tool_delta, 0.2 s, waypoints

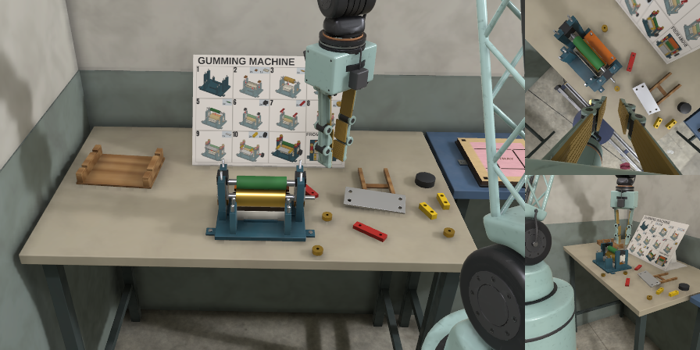R 157 603 1015, 1 100 0, 78 0 63, 31. Base. Camera 1627, 0 55 84, 100 -1 0

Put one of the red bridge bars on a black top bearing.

R500500500500500500500 B452500500
